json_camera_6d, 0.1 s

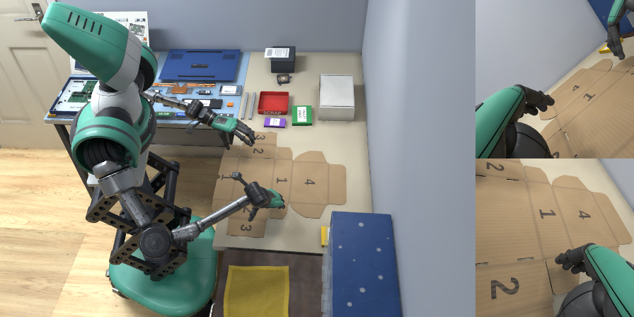R 87 180 1636, -17 64 75, 72 -44 54, 96, tips 15 -12 123, 21 106 124, 4 106 125, -13 107 122, -28 104 102. L 5 -52 1815, 51 72 47, -76 13 63, 96, tips 15 12 123, 21 -106 124, 4 -106 126, -13 -107 122, -28 -104 102. Base. Camera 2170, -9 -68 -73
{"right": {"position": [0.087, 0.180, 1.636], "rotation": [-0.677, -0.627, 0.385, 0.716, -0.443, 0.539], "gripper": 0.096, "thumb": [0.015, -0.012, 0.123], "index": [0.021, 0.106, 0.124], "middle": [0.004, 0.106, 0.125], "ring": [-0.013, 0.107, 0.122], "little": [-0.028, 0.104, 0.102]}, "left": {"position": [0.005, -0.052, 1.815], "rotation": [-0.397, 0.679, -0.617, -0.763, 0.130, 0.633], "gripper": 0.096, "thumb": [0.015, 0.012, 0.123], "index": [0.021, -0.106, 0.124], "middle": [0.004, -0.106, 0.126], "ring": [-0.013, -0.107, 0.122], "little": [-0.028, -0.104, 0.102]}, "base": [0.000, 0.000, 0.000]}

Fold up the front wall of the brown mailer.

{"right": {"position": [0.107, 0.172, 1.642], "rotation": [-0.840, -0.501, 0.209, 0.503, -0.574, 0.646], "gripper": 0.096, "thumb": [0.015, -0.012, 0.123], "index": [0.021, 0.106, 0.124], "middle": [0.004, 0.106, 0.125], "ring": [-0.013, 0.107, 0.122], "little": [-0.028, 0.104, 0.102]}, "left": {"position": [-0.028, -0.027, 1.793], "rotation": [-0.489, 0.652, -0.579, -0.613, 0.215, 0.760], "gripper": 0.096, "thumb": [0.015, 0.012, 0.123], "index": [0.021, -0.106, 0.124], "middle": [0.004, -0.105, 0.126], "ring": [-0.013, -0.107, 0.122], "little": [-0.028, -0.104, 0.102]}, "base": [0.000, 0.000, 0.000]}
